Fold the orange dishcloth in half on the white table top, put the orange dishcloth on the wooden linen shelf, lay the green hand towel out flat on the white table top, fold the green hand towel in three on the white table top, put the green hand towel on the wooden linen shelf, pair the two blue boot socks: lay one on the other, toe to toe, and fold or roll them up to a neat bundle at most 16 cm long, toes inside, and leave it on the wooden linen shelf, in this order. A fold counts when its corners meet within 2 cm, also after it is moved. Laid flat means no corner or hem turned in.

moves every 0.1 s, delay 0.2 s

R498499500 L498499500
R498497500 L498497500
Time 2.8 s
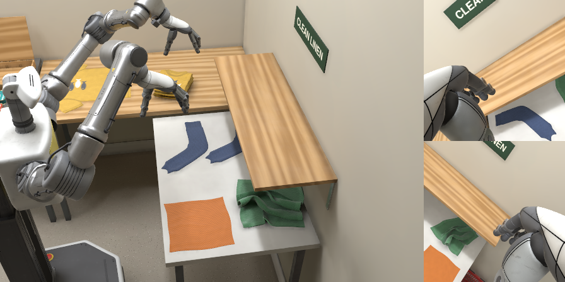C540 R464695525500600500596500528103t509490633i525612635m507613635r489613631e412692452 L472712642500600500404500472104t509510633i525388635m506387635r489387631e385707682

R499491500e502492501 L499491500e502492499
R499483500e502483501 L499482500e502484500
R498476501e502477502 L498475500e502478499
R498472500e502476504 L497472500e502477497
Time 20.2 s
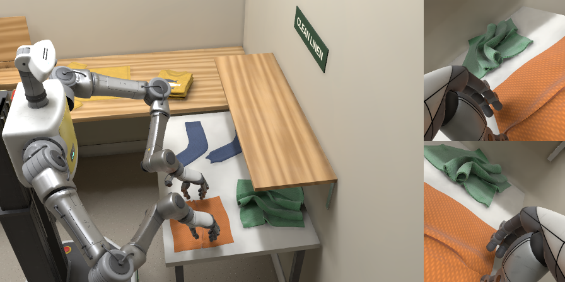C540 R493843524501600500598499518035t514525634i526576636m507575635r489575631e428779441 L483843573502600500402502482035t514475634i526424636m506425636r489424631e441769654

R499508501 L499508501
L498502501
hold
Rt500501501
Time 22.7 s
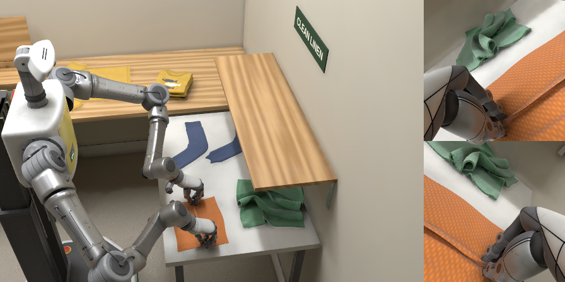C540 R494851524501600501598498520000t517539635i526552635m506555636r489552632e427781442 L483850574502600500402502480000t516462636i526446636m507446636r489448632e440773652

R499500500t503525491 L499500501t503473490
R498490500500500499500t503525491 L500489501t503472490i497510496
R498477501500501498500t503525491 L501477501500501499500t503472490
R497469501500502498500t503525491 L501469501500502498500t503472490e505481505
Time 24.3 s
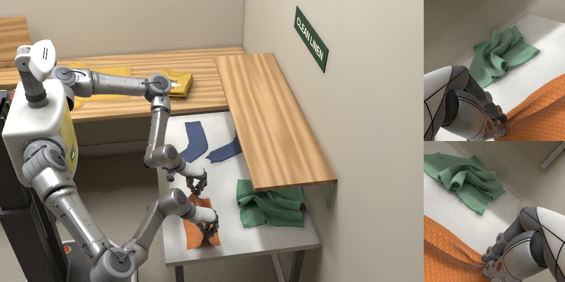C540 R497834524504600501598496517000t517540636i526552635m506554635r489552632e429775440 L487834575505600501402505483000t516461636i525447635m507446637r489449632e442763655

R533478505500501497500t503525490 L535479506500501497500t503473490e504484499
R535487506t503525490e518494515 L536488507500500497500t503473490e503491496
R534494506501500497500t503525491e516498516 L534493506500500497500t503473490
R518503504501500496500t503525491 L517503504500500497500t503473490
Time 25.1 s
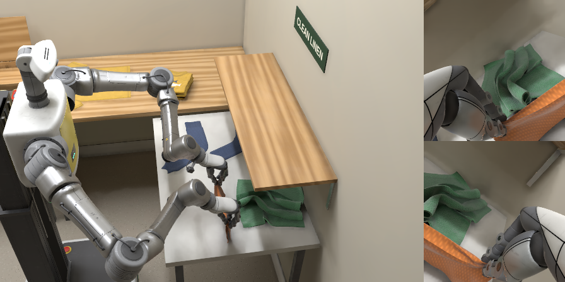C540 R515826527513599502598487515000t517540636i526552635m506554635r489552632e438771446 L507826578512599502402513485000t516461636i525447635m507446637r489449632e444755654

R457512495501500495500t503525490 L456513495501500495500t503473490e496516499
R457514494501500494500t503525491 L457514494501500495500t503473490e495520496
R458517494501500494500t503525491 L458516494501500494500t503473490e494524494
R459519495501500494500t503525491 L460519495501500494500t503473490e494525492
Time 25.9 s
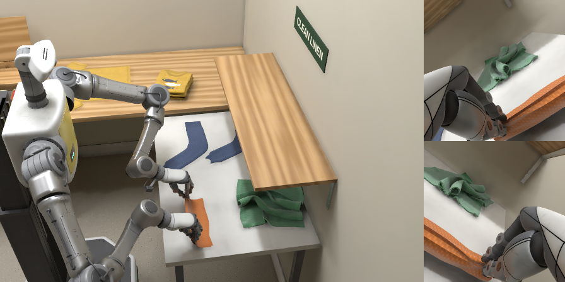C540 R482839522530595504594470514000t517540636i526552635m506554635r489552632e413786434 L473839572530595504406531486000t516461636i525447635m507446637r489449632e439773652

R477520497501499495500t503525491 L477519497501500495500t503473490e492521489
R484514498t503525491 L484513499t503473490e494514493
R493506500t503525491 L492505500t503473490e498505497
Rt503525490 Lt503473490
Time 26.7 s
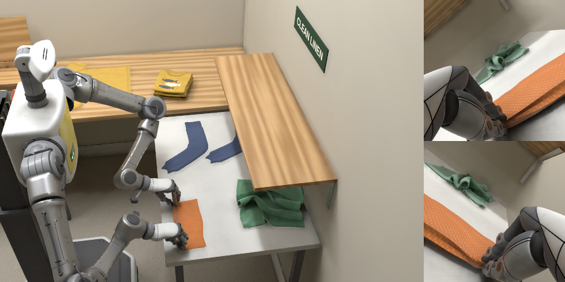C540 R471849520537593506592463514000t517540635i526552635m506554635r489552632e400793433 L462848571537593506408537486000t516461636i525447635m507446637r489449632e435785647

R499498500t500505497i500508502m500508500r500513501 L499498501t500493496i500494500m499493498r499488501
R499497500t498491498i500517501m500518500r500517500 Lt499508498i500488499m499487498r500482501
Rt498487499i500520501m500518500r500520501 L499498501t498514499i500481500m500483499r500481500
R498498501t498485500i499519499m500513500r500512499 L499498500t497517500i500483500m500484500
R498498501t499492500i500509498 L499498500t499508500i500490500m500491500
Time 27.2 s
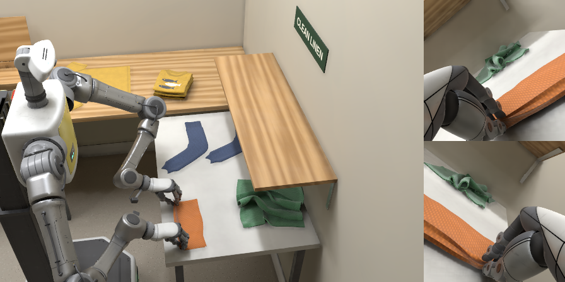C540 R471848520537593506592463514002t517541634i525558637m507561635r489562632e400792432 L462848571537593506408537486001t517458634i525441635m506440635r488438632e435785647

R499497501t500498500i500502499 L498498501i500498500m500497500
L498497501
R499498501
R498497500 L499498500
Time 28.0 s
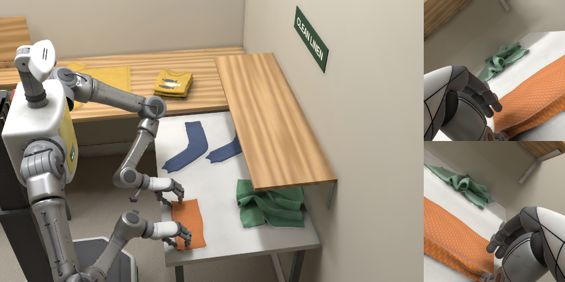C540 R470846520536593506592464514030t515528634i525573635m507574635r489574631e400792432 L462845570536593505408536486031t515473634i525426635m507426635r489426632e436784647

R510476503497500514500 L510477502498500514500e508477512
R507481503498500511500 L508482502498500511500e506481509
R503488501499500507500 L503488501499500506500e503489506
hold
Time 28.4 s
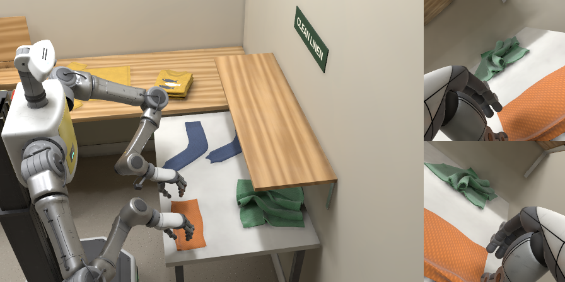C540 R472836520520598503597480515030t515528634i525573635m507574635r489574631e411782431 L463835571520598503403520485031t515473634i525426635m507426635r489426632e438776652

L499498501
R499499501 L499500501500500500500
hold
hold
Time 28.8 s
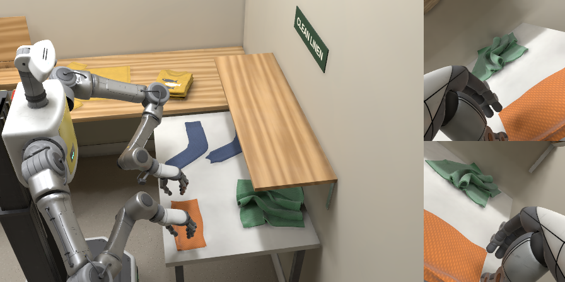C540 R473833520513599503598486515030t515528634i525573635m507574635r489574631e414779431 L464832571514599502402514485031t515473634i525426635m507426635r489426632e439773654

R496512500499499503500 L496512502499499503500
R493525500499499506500 L493525502499499507500
R493533500499500507500 L492533502499500508500e493514502
R493534501499500507500 L493533502499500506500e493513502
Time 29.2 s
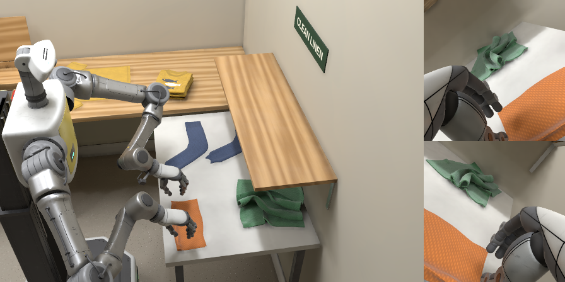C540 R472835521512599502598488515030t515528634i525573635m507574635r489574631e414779431 L464834571512599502402512484031t515473634i525426635m507426635r489426632e439774654

R495528500 L495527502499500503500e494512501
R498518501 L497519501e495509500
R499509500 L498509500
hold
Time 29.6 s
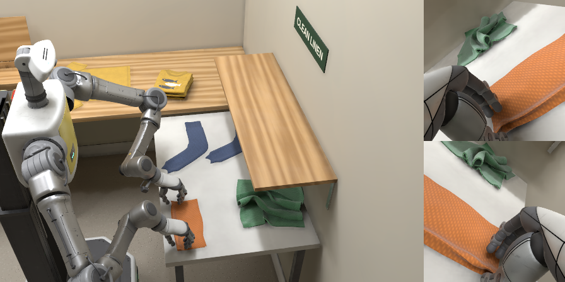C540 R470849520503600501599497516030t515528634i525573635m507574635r489574631e413784433 L461848572503600501401503484031t515473634i525426635m507426635r489426632e436780654

L499500501
hold
hold
Rm500500501
Rt500503500i500497500m500497500r500497500 L500500501t500497501i500504500m500503501r500504500
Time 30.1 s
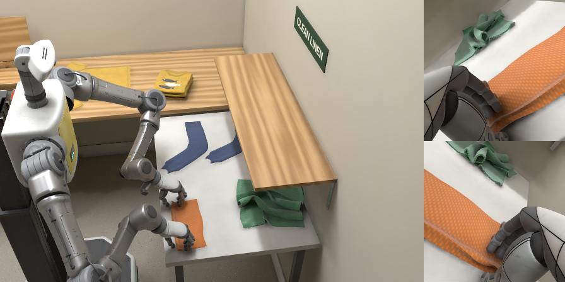C540 R470851520503600501599497516029t515528634i525573635m507574635r489574631e412785434 L461851572503600501401503484031t515473634i525426635m507426635r489426632e435781654

R501500501t501504500i500495500m500496500r500495500 L501500501t501496501i500505500m500504501r500506500
R502501501m500495500 L502500501t501495500i500505500m500505500
R503501501t501504500i500495500m500496500r500495500 L503500501t501494500i500506500m500506500r500506500
R503500501t501504500i500495500m500496500r500495500 L503500501t501494500i500505500m500506500r500506500
R502501501i500495500m500496500r500495500 L503500501i500505500m500505500r500506500
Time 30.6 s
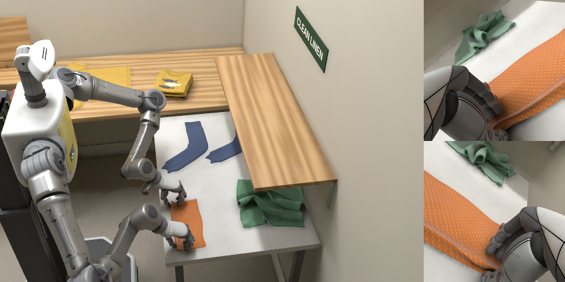C540 R470851520503600501599497516023t515530634i525569635m507569635r489569631e412785434 L462851572503600501401503484023t515470634i525431636m507431635r489432632e435781654

R502501501t501504500i500495500m500496500r500495500 L502500501t501495500i500506500m500505500r500506500
R502501501t501504500i500495500m500496501r500495500 L502500502t501494500i500506500m500505500r500506500
R503501501t501505500i500495500m500496501r500495500 L503500502t501494500i500506500m500505500r500506500
R503501501t501505500i500495500m500496500r500495500 L503500501t501494500i500506500m500505500r500506499
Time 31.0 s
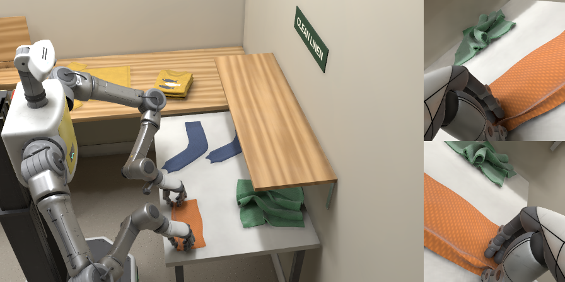C540 R472851521503600501599497516014t516533634i525563635m506564635r489563631e413785435 L463851572503600501401503484010t516464635i525438636m507437635r489439632e435781654

R502501501t501505500i500495500m500496500r500495500 L502500501t501493500i500506500m500505500r500506499
R502501501t501505500i500495500m500496500r500495500 L502501501t501493499i500506499m500505500r500505500
R502501501t501505500i500495500m500496501r500495500 L502501501t501492499i500505498m500506499
Rt501505500i500495499m500496500r500495500 Lt501495499m500506500
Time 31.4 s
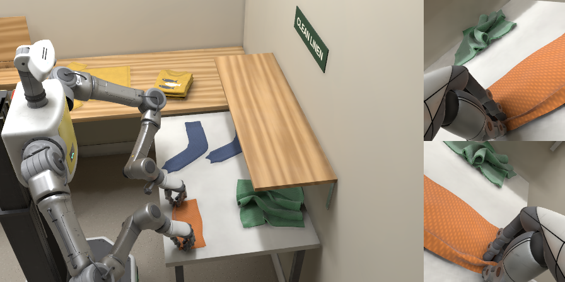C540 R473851521503600501599497516004t516538634i525557636m506559635r489557631e414785435 L464850572503600501401503484000t517460636i525444636m507442636r489447631e435780654

Rt501507500m500495500 Lt502488496i498506498m500502498
Rt501508499m500495500 Lt503480493i497509497m499504497
R502494501t501511497i498495498m500497499 L503494502t503473490i496513495m499506496
R508482501t502520493i497491496m499494497e512488500 L509481503t503474490e506486503
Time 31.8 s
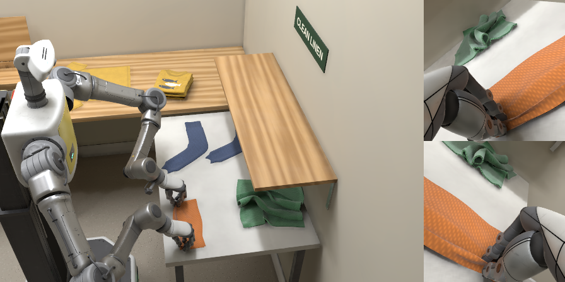C540 R474851521503600501599497516000t516539636i526553635m507555636r489552632e414785435 L465850572503600501401503484000t517459636i525446636m507445636r489449632e435780654

R513471502500500500500t503527490i496487495m499492496 L513470503t503475490e509478504
R513466503t503527490 L512466503t503475490e509477504
R509472503t503526490 L509473502t503475490
R503486502t503526490 L504487501t503475490
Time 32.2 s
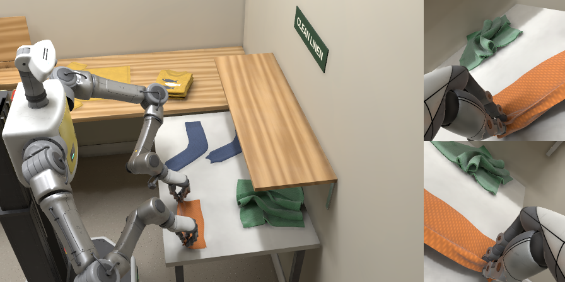C540 R478843521502600501599497516000t517539636i525552635m506553636r489551631e418781435 L469842573503600500401503484000t517458635i525446636m506445635r489449632e437775656

R500496500t503525490 Lt503475490
Rt503525490 Lt503475490
Rt503525490 Lt503475490
Rt503525490 Lt503475490
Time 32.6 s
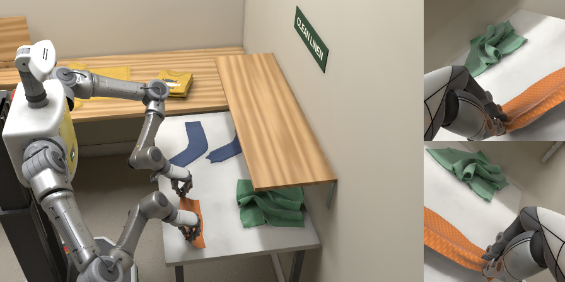C540 R480837522503600501599497516000t517540635i526553635m506554636r489551631e421777435 L471837573503600501401503484000t517458635i525446636m506445635r489449632e439771657

Rt503525490 Lt503475490
Rt503525490 Lt503475490
Rt503525490 L498500501t503475490
Rt503525490 Lt503475490
Rt503525490 Lt503475490
Rt503525490 Lt503475490
R498500501t503525490 L499500501t503475490
R496505500t503525490 L495506500t503475490
R493511500t503525490 L492512499t503475490
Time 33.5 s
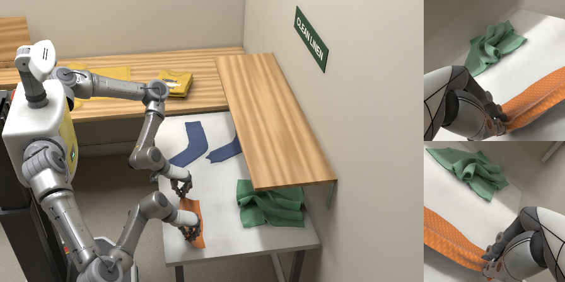C540 R480837522503600501599497516000t517540635i526553635m506554636r489551631e421777435 L471837573503600501401503484000t517458635i525446636m506445635r489449632e439771657

R491514499t503525490 L490515499t503475490
R491514499t503525490 L490515499t503475490
R491514500t503525491 L489515499t503475490e497509497
R491513500t503525491 L490514499t503475490
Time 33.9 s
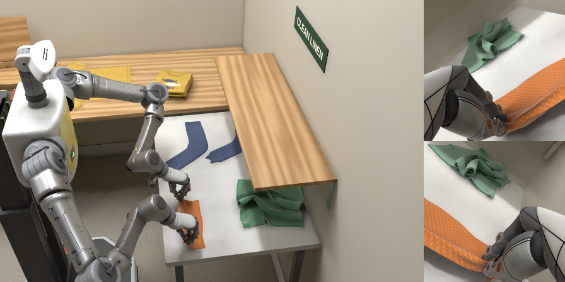C540 R477842521502600501599497516000t517540635i526553635m506554636r489551631e419780435 L468842573503600501401503484000t517458635i525446636m506445635r489449632e438775656

R494508500t503525490 L494508499t503475490
Rt503525490 L497503500t503475490
Rt503525490 Lt503475490
Rt503525490 Lt503475490
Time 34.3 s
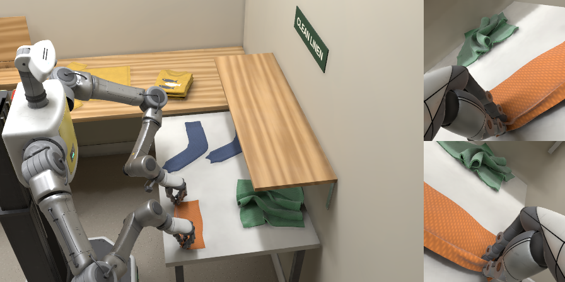C540 R474847521503600501599497516000t517540635i526553635m506554636r489551631e416783435 L465847572503600501401503484000t517458635i525446636m506445635r489449632e436779655

Rt503525490 Lt503476491m500506497
Rt503525490 Lt501486494i498504498m500498499r500493501
Rt503525490 L499498500t498506498i500487501m500485500r500482501
Rt503525490 Lt497519499i501477501m500476501r500470502
Rt503525490 Lt496523499i500475500m500480500r500480499
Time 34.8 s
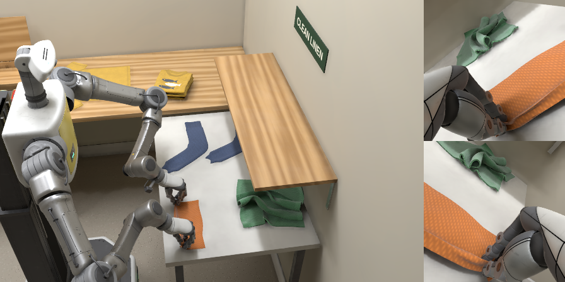C540 R474847521503600501599497516000t517540635i526553635m506554636r489551631e416783435 L465848572503600501401503484000t517458635i525446636m507445635r489448632e436779655

Rt503525490 Lt497518500i500481498m500487500r500491498
Rt503525490 Lt499507500i499492499r500496498
Rt503525490
Rt503525490
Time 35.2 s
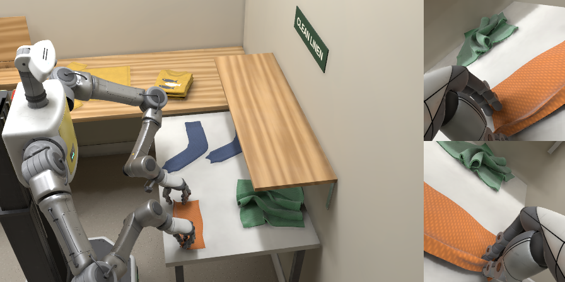C540 R474847521503600501599497516000t517540635i526553635m506554636r489551631e416783435 L465847572503600501401503484040t514478634i525421636m507422635r489422632e436779655

Rt503525490 Li500501500
Rt503525490
Rt503525490
Rt503525490
Rt503525490 L499498501
Rt503525490 L499497502
Rt503525490
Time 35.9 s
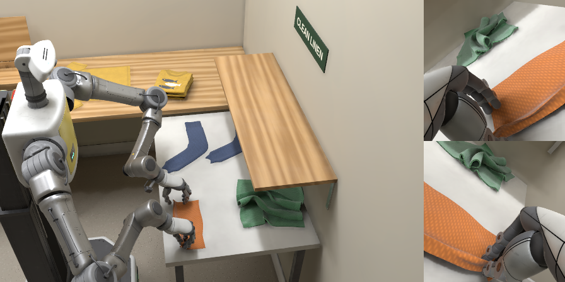C540 R474847521503600501599497516000t517540635i526553635m506554636r489551631e416783435 L465847572503600501401503484044t514480634i525420636m507419635r489419631e436779655

Rt503525490
Rt503525490
Rt503525490
Rt503525490 L499500500
Rt503525490 L499503500
Rt503525490 L499507499
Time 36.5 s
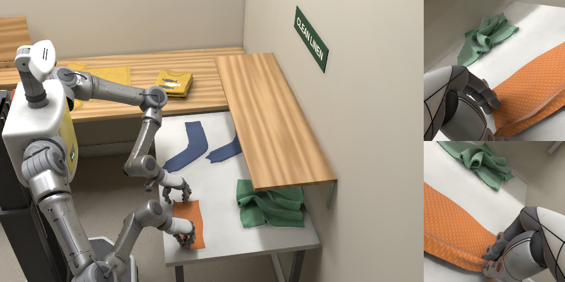C540 R474847521503600501599497516000t517540635i526553635m506554636r489551631e416783435 L465847572503600501401503484044t514479634i525420636m507419635r489419631e436778655

Rt503525490 L499509499
Rt503525490 L499509499
Rt503525490
Rt503525490 L499501500
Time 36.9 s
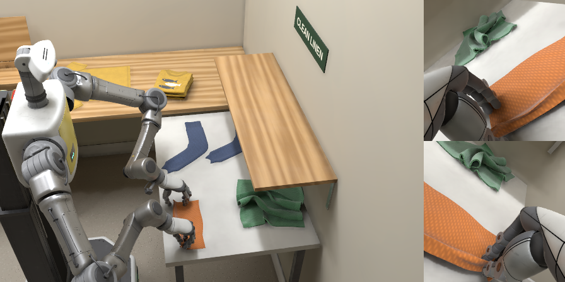C540 R474847521503600501599497516000t517540635i526553635m506554636r489551631e416783435 L465850572503600501401503484044t514479634i525420636m507419635r489419631e436780654

Rt503525490
Rt503525490
Rt503525490 Lt500498500i500502500m500502500r500502500
Rt503525490 L499501500500500500500t501495500i500505500m500505500r500505500
Rt503525490 Li500505500
Rt503525490 Lt501495500i500506500m500505500r500505500
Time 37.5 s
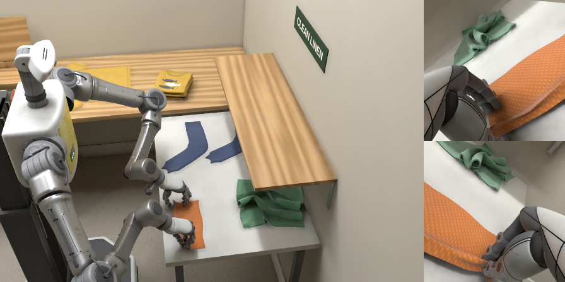C540 R474847521503600501599497516000t517540635i526553635m506554636r489551631e416783435 L465851571503600501401503484043t514479634i525420636m506420635r489420631e435781654

Rt503525490 L499501501t501495500i500506500m500505500r500505500
Rt503525490 Lt501495500i500506500m500505500r500505500
Rt503525490 Lt501495500i500506500m500505500r500505500
Rt503525490 Lt501494500i500506500m500505500r500505500
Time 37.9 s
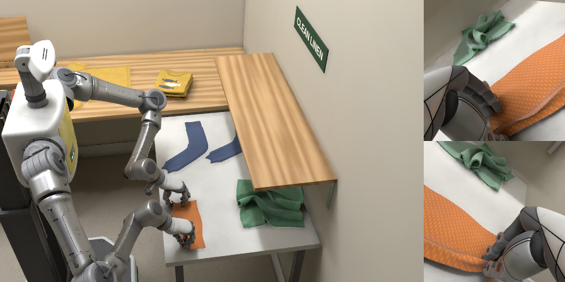C540 R474847521503600501599497516000t517540635i526553635m506554636r489551631e416783435 L464851571502600501401502484032t514476634i525427636m506427635r489427631e435781654

Rt503525490 Lt501494500i500506500m500504500r500505500
Rt503525490 Lt501493500i500506500m500504501r500505500
Rt503525490 Lt501493499i500506499m500504500r500505500
Rt503525490 Lt501493499i500507499m500505500r500505500
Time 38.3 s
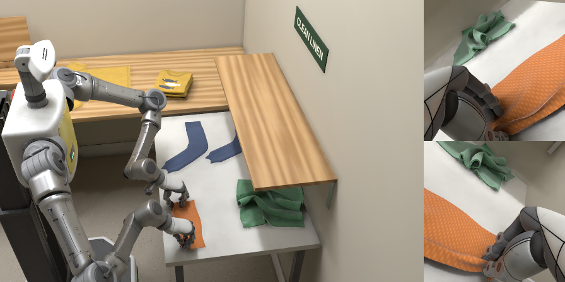C540 R474847521503600501599497516000t517540635i526553635m506554636r489551631e416783435 L464851571502600500401502484022t515472635i525434636m506433635r489433631e435781654

Rt503525490 Lt501494500i500506500m500505500r500505500
Rt503525490 Lt501495500m500504500r500505500
Rt503525490 Lt501495500i500505500m500504500r500505500
Rt503525490 Lt501493500i500506499m500505500r500505500
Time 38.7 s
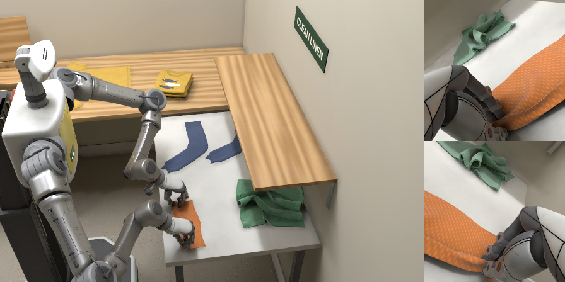C540 R474847521503600501599497516000t517540635i526553635m506554636r489551631e416783435 L465851571503600501401503484010t516466635i525441636m506439635r489439631e435781654

Rt503525490 Li500506499r500505500
Rt503525490 Lt501493500i500505499m500505500r500505500
Rt503525490 Lt502491499m500505500r500505500
Rt503525490 Lm500506500
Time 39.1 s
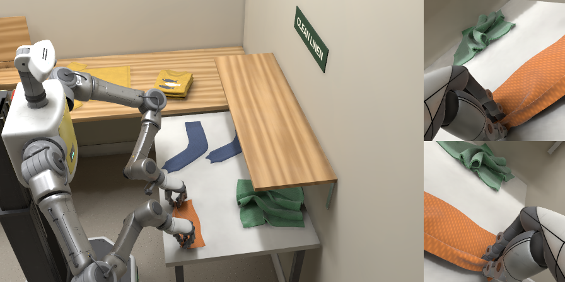C540 R474847521503600501599497516000t517540635i526553635m506554636r489551631e416783435 L464850571503600500401503484003t516463636i526446636m507443636r489445632e435781654

Rt503525490 Lt502489497i498505498m500503499
Rt503525490 Lt502481494i497509496m499505497
Rt503525490 Lt503473491i496513495m499507496
Rt503525490 Lt503472490i496514494
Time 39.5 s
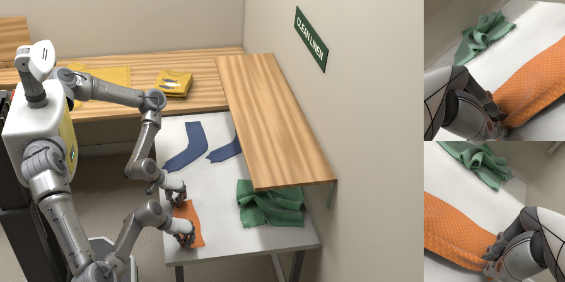C540 R474847521503600501599497516000t517540635i526553635m506554636r489551631e416783435 L465850571503600501401503484000t516462636i526446636m507445636r489449632e436781654

Rt503525490 Lt503473490
Rt503525490 Lt503474490
Rt503525490 L498502501t503474490i493511495
Rt503525490 Lt503474490
Rt503525490 Lt503474490i494512495
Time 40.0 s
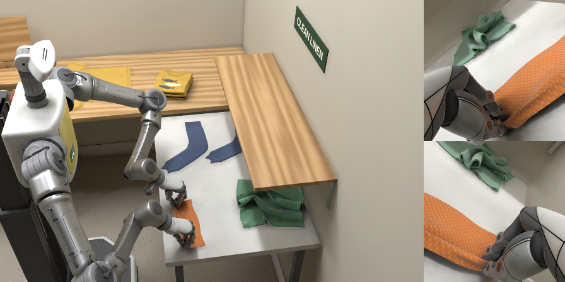C540 R474847521503600501599497516000t517540635i526553635m506554636r489551631e416783435 L465850571503600501401503484000t517460636i529448635m506444636r489449632e436781654

Rt503525490 L498502501t503475490i496514494
Rt503525490 Lt503475490
Rt503525490 Lt503475490
Rt503525490 L497502501t503475490
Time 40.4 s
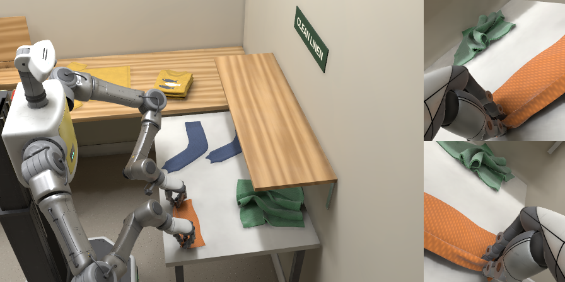C540 R474847521503600501599497516000t517540635i526553635m506554636r489551631e416783435 L464850571503600501401503484000t517460636i526446636m506444636r489449632e435781654

Rt503525490 Lt503475490
Rt503525490 Lt503475490
Rt503525490 Lt503475490
Rt503525490 L498502501t503475490
Rt503525490 Lt503475490
Rt503525490 L497502501t503475490
Rt503525490 Lt503475490
Rt503525490 Lt503475490
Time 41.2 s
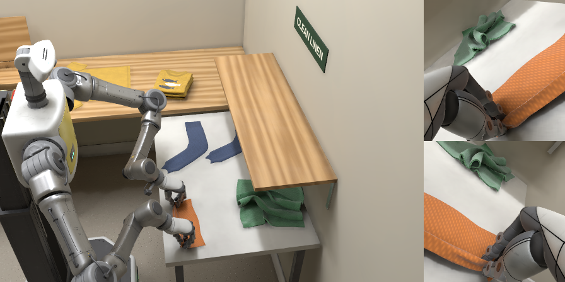C540 R474847521503600501599497516000t517540635i526553635m506554636r489551631e416783435 L464850571503600501401503484000t517459635i525446636m506444636r489449632e435781654

Rt503525490 Lt503475490
R500498501t503525490 L499501501t503475490
R503492501500500499500t503525490 L503492501t503475490e503493501
R506485502t503525490 L507482502500500499500t503475490e506486503
R508482502500500498500t503525490 L509475502500500498500t503475491e507483503
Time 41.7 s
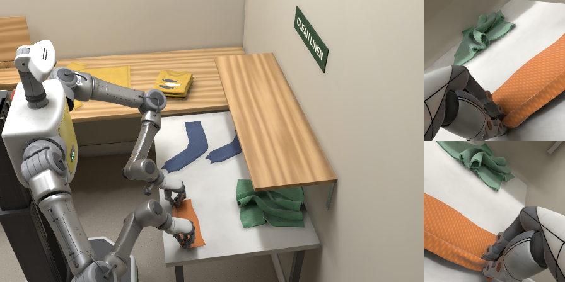C540 R475847521503600501599497516000t517540635i526553635m506554636r489551631e416783435 L464850571503600501401503484000t517459635i525446636m506444636r489449632e435781654

R507482502t503525490 L509475503500500498500t503475491e506485503
R503488502500501499500t503525490 L506483502t503475491
Rt503525490 Lt503475490
Rt503525490 Lt503475490
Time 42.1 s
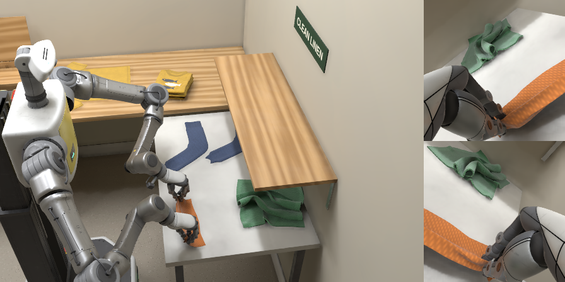C540 R478840521505600501599495516000t517540635i526553635m506554636r489551631e418780434 L468841572505600501401505484000t517459635i525445636m506444636r489449632e438775655

Rt503525490 Lt503475490
Rt503525490 Lt503475491
Rt503525490 Lt503475491
Rt503525490 Lt503475491
R502493500t503525490 L502493500t503475490
R508481499500500499500t503525490 L508480500500500499500t503475490
R513467499t503525490e512478497 L514466500500500498500t503475490e508478501
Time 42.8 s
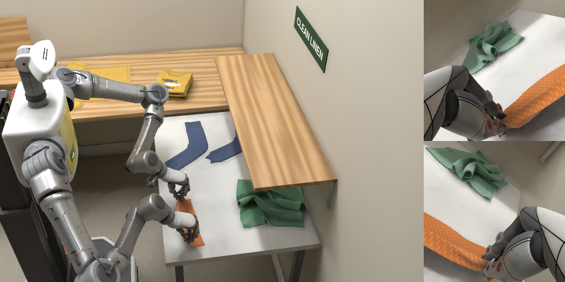C540 R478839522505600501599495515000t517540635i526553635m506554636r489551631e419780435 L468840572505600501401505484000t517459636i525445636m506444637r489449632e438774655

R517457499500499498500t503525490e515471497 L519457499500500498500t503475491e511470500
R520451499500499498500t503525490e515469497 L522450499500500498500t503475491e511467500
R521449498500500498500t503525490e514470498 L522448499501500498500t503475491e510467500
R520448498500500498500t503525490e514469500 L522447499501500498500t503476490e508466499
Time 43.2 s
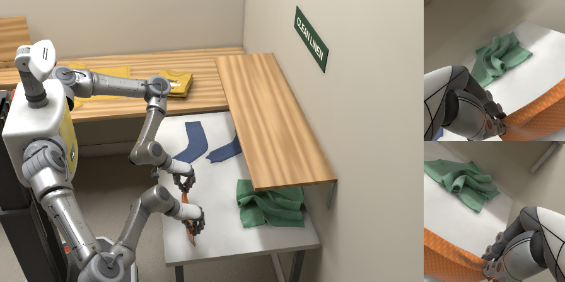C540 R485825521507600501599493516000t517540635i526553635m506554636r489551631e423772433 L476825571507600501401507484000t517459636i525445636m506444637r489449632e441766655

R519448499500500498500t503525490e513470501 L521448500500500498500t503476490e507467500
R518448500500500497500t503525490e512471502 L519447501500500497500t503476490e505468501
R517447502500500497500t503525490e512472503 L518447501500500497500t503475491e504467500
R516446502501500497500t503525490e511472504 L517446502500500497500t503475491e502466501
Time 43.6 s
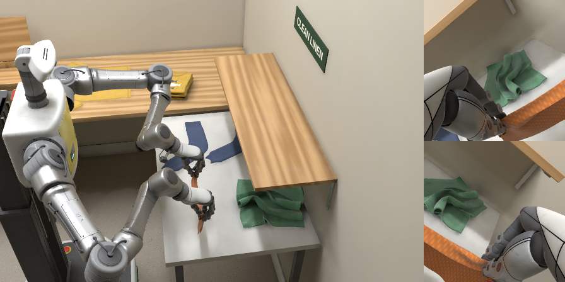C540 R494803520510600502598490515000t517540635i526553635m506554636r489551631e428758433 L485803571510599502402510485000t517459635i525445636m506444637r489449632e445751655

R515446502501500497500t503525490e511474506 L515446503501500497500t503475491e503467499
R515445503500500497500t503525490e511474506 L514445503501500497500t503475491e501468499
R514445504500500497500t503525490e511476508 L514445503500500497500t503476491e499468500
R514445503500500496500t503525490e511477509 L515446503500500496500t503476491e498468500
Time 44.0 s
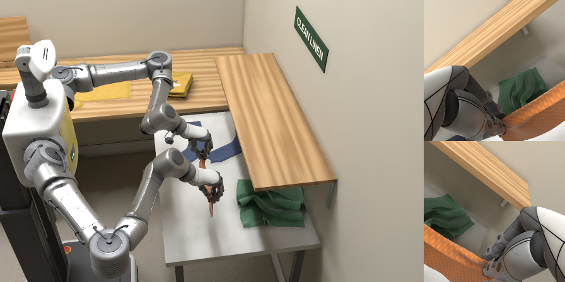C540 R502780521514599502598486515000t517540635i526553635m506554636r489551631e432746434 L493780571514599503402514485000t517459636i525445636m506444637r489449632e446737655

R515445503500500496500t503525490e511477509 L515446503500500496500t503476490e499482499
R517447503501501497500t503525490 L516447504501500496500t503476490e498473495
R521449505501500496500t503525490 L520449505501500497500t503476491e497468494
R528456505500500496500t503525490 L529455505500500496500t503475491e497475495
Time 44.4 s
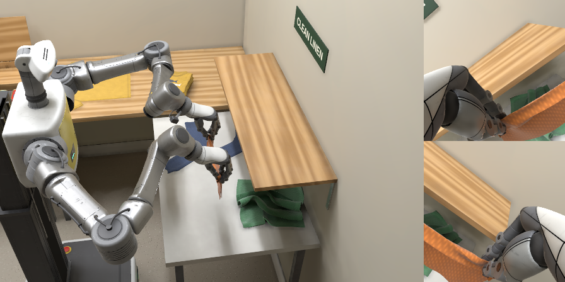C540 R509757522519598503597481515000t517540635i526553635m506554636r489551631e437735437 L500757572519598503403519485000t517459636i525445636m506444637r489449632e446725655

R538466507500500496500t503525490 L539467507500500495500t503475491e500487491
R547479509501500495500t503525490 L547480509500500495500t503475491e503496488
R552492509501500495500t503525490 L552492509500500495500t503476491e505503486
R554501508500500495500t503525490 L554500509500500495500t503476490
